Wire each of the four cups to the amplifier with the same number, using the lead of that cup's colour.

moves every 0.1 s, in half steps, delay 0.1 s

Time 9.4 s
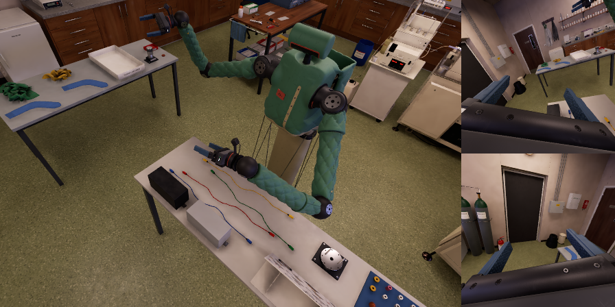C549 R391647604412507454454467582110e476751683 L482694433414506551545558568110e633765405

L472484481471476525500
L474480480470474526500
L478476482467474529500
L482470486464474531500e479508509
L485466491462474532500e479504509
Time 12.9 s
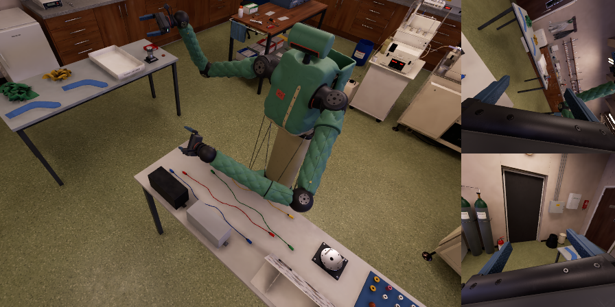C549 R391647604412507454454467582110e476750683 L451745492434526570528421555110e604748405

L503570488446514512500e479492506
L503566485449514510500e479494506
L504558482453512509500e482496506
L504550479456510509500e484492505
L504546479461510508500e484492505
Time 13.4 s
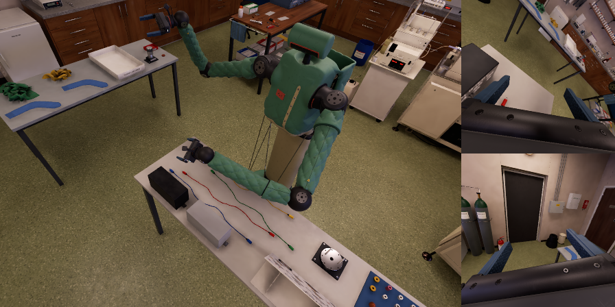C549 R391647604412507454454467582110e475750683 L451764489437550560543459580110e601746404

L504540479464510506500e482496506
L502532480468510505500e482496506
L502528483472508504500e484496505
L503522485477506503500e485498507
L504518486481506502500
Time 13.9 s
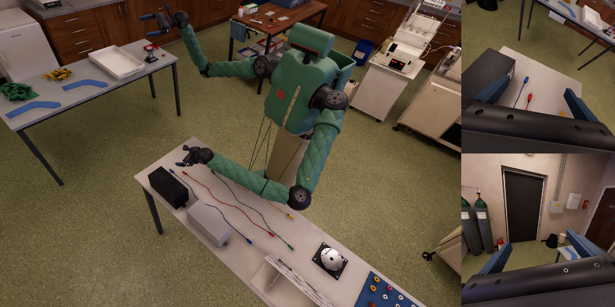C549 R391647604412507454454467582110e476750683 L451775483439564547553488584110e600743404

L503512488486504501500
L503508490488502501500
L503502495494502502500
hold
L503498500
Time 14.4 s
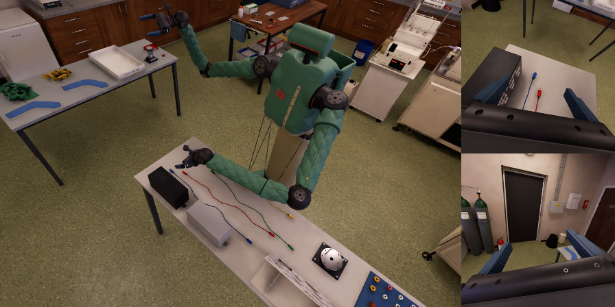C549 R391647604412507454454467582110e476750683 L451779480439568541556500583110e599742404

hold
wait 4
L506494501
hold
L506494501
hold
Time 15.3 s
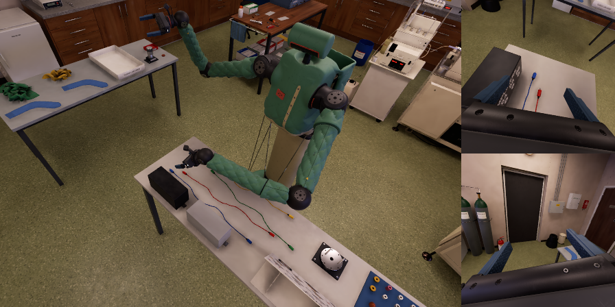C549 R391647604412507454454467582110e476750683 L451779481440568541556500583110e599742404

hold
L501502502500500500460
L498510504500500500460
L495518507500500500460
L492526506500500500460
L487536510500500500460
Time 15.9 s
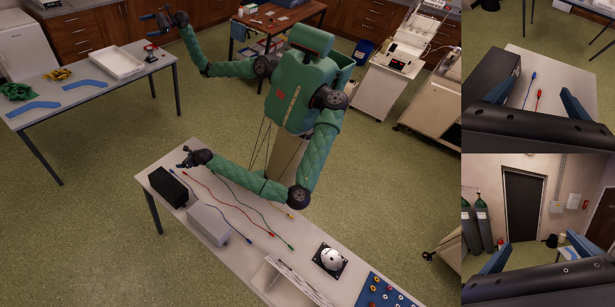C549 R391647604412507454454467582110e476750683 L450781481440568541556500583082e599743405

L486544514498500501472
L481554518
L476560519
L470568524
L466570524
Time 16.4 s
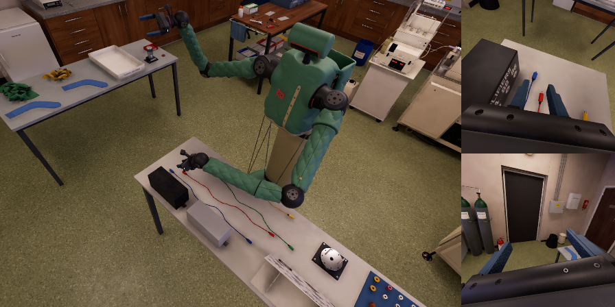C549 R391647604412507454454467582110e476750683 L445795485440569541556500583036e594750411

L465564527500500500500
L470552521
L477536516
L483526514
L490516510
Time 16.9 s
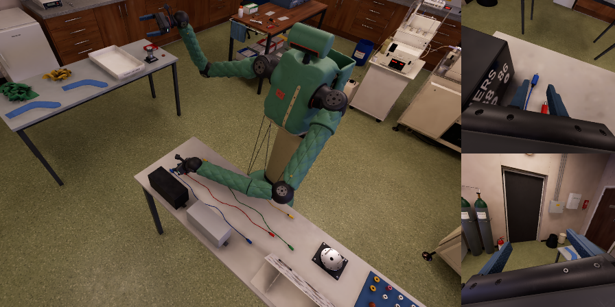C549 R391647604412507454454467582110e476750683 L436811491440569541556500583036e586758421

L493508508
L497502505
hold
L503498500
hold
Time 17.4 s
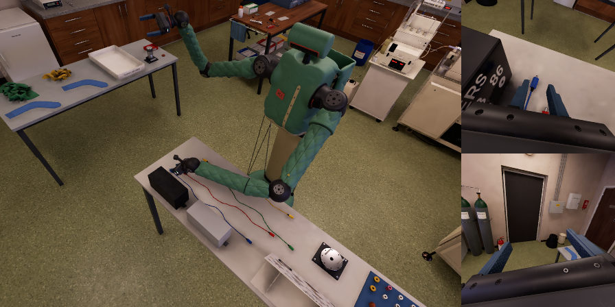C549 R391647604412507454454467582110e476750683 L433815493440569541556500583036e583760423

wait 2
L492508503500494500500
L481520508500486500500
L477528510500484500500
L481528508498486501500
L488526504
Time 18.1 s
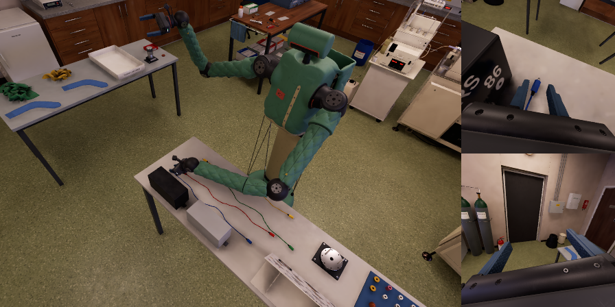C549 R391647604412507454454467582110e476750683 L429819494437569536550500587036e581762427

L495522507501498502500
L498516501
L500510500
L503502500
hold
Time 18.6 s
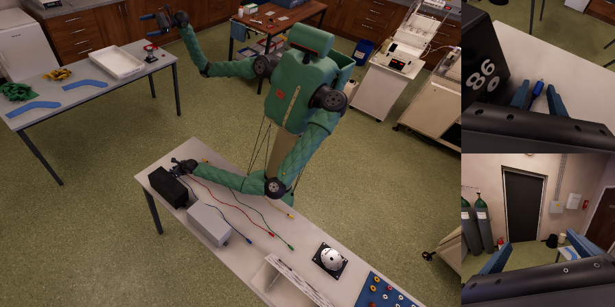C549 R391647604412507454454467582110e475750683 L427825495435568534547500588036e580766431

L503498500500500500464
hold
L503496500
hold
hold
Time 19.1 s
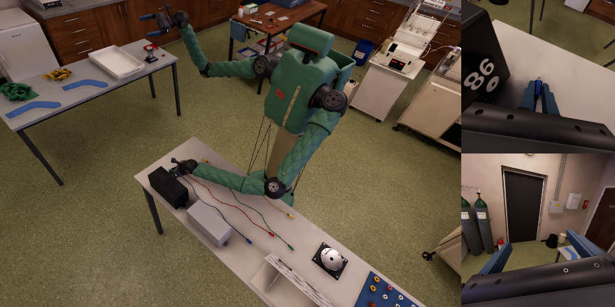C549 R391647604412507454454467582110e476750683 L427825495435568534547500588014e580766431

hold
L503484500500496500500
L504472499500490500500
L504466499500484500500
L505468496500476500500e495508509
L506464495500470500500
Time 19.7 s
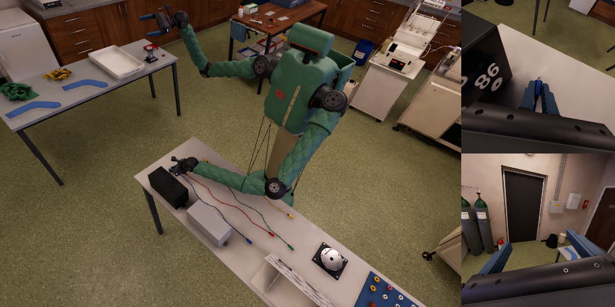C549 R391647604412507454454467582110e475750683 L427821495433568530541500591014e581766431

L508460494500466500500
L511458494500464500500
L513460494498462501500
L518460494498462501500
L521462494500462500500
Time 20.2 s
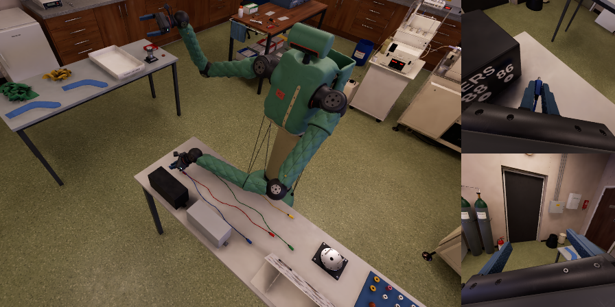C549 R391647604412507454454467582110e475750683 L429812493428569508510500599014e583773434

L525464493500464500500
L531468494500464500500e487502513
L536474494498464501500e469444471
L537482492500464500500e454400447
L540494486500464500500e450396453
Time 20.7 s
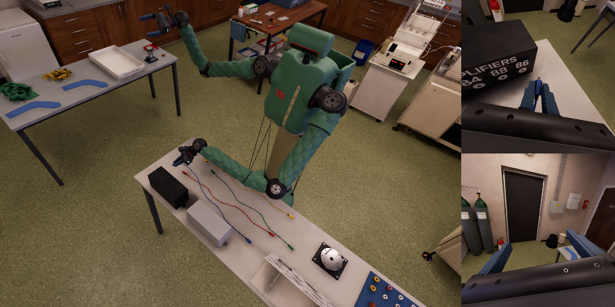C549 R391647604412507454454467582110e475750683 L436804491429568483477500597014e583773435

L542508482500462497500e455416472
L535520480500464497500e459444494
L528524481500464500500e461462508
L520530480500462500500e463482521
L512530480499464498500e464498531
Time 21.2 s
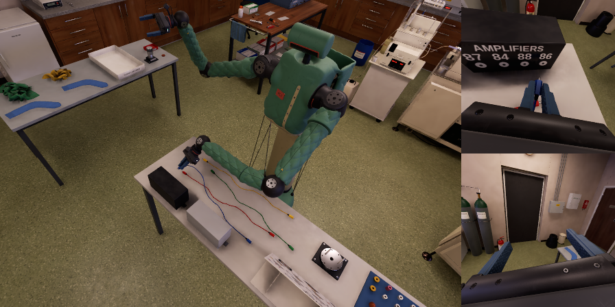C549 R391647604412507454454467582110e475750683 L444807487439568460445500584014e574754427

L506528482500468497500e464494531
L502524480502472499500e461482525
L495520481500484500500e462468517
L490518480500494500500e467464510
L489512483e472464507
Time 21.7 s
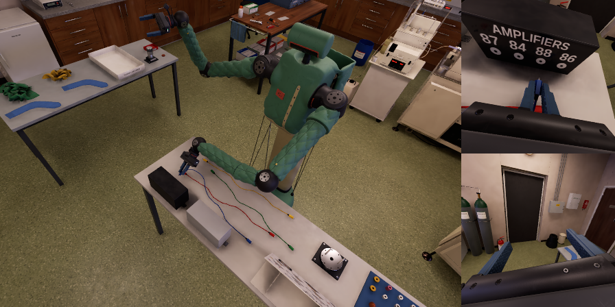C549 R391647604412507454454467582110e475750683 L445815481452568445425500567014e566749431

L493504488e478476507
L497500492e481480508
L499498496e482480509
Le485488510
L502496499
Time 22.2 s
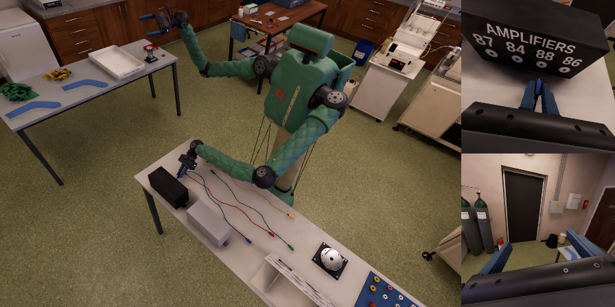C549 R391647604412507454454467582110e475750683 L442817478452569445425500566014e562741431

hold
hold
L497496492e487492510
L490496485498502501500e482480509
L488496481e482476509
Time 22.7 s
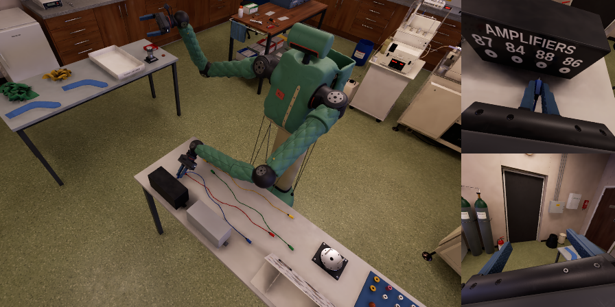C549 R391647604412507454454467582110e475750683 L442817478452569445425500566014e561739430

L485496481e480478510
L489496486e480476510
L495496491e481482512
L497494492e481480512
L497496492e483486514
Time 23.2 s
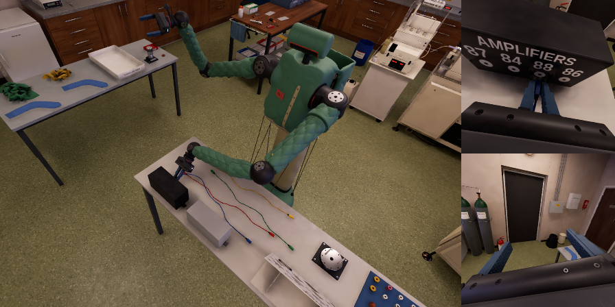C549 R391647604412507454454467582110e475750683 L438817473451568445426500567014e558732430

L495496491e486494514
L495496491e490502513
L493496488e491504512
L489496483e491504512
L487496480
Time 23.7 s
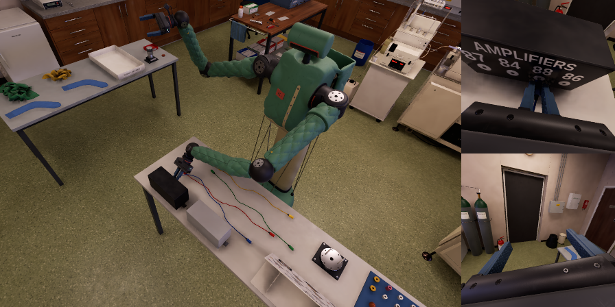C549 R391647604412507454454467582110e475750683 L437817472452569446426500567014e556729431

L484496477
L487496480
hold
hold
hold
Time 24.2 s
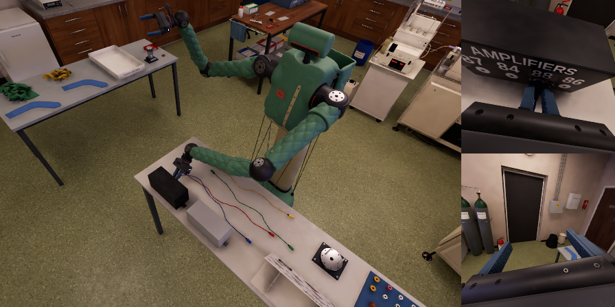C549 R391647604412507454454467582110e475750683 L436817471453570446426501567014e556729431

L494496489
L499496496497502505500
L503496500
L505496503
hold
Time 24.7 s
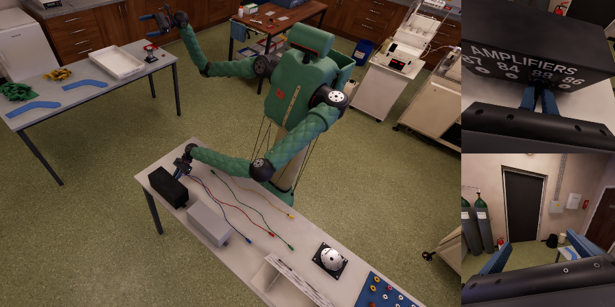C549 R390647603412507454454467582110e475750683 L436817471452569446426500567014e556729431

hold
L504496502500500500522
hold
hold
L504496499
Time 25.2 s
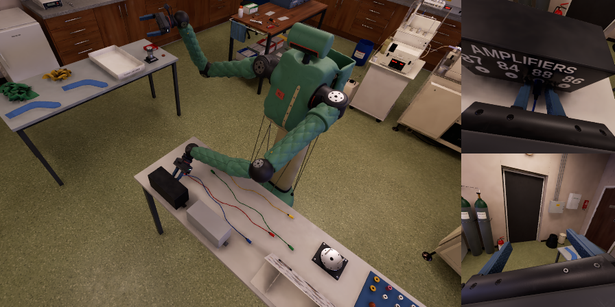C549 R391647604412507454454467582110e475750683 L436817471451568446426500567036e556729431

L507492502500504500500
L512486509500508500500
L514480514500516500500
L514478517500524500500
L514478517500530500500e510474480
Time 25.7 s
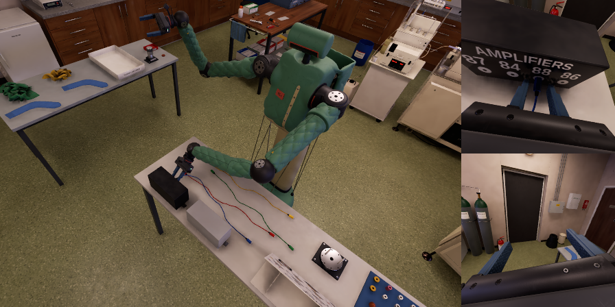C549 R391647604412507454454467582110e475750683 L437815473448568449430501572036e558727428

L516476518500536500500e516472475
L519476521500538500500e519470472
L522474518502540499500
L522478518502538499500
L524476514500538500500
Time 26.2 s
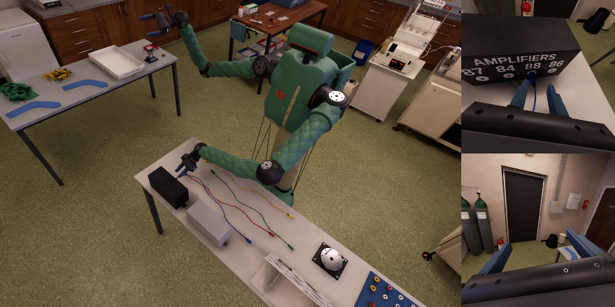C549 R391647604412507454454467582110e475750683 L441810478435569468457501590036e564718419

L525478516500540500500e521468475
L528478513502540499500e520462477
L528480513502538499500e515458480
L531486511502538499500e516462482
L533486510502540499500e522474480
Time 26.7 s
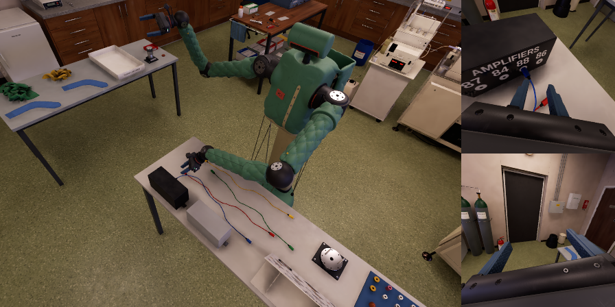C549 R391647604412507454454467582110e476750683 L448805482428569493491501600036e572708411

L535494506500538500500e534498476
L532504505500538500500e532516480
L526514507502540499500e515510490
L517526509502540499500e491490505
L506528513500538500500e465468520
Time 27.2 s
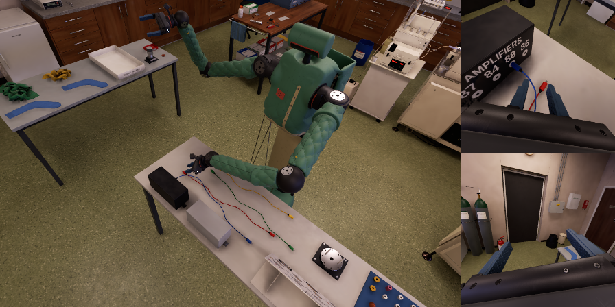C549 R391647604412507454454466582110e475750683 L455805484431570519527500596036e582707404

L498524514500536500500e445446533
L498522514502530499500
L497514510500524500500
L501512507499518498500
L502508506499512498500
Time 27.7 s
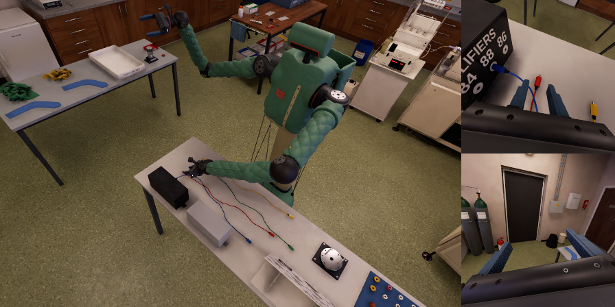C549 R391647604412507454454467582110e476750682 L455812487440570539555500584036e572696410

L499508506500506500500
L499510506
L500506503
hold
hold
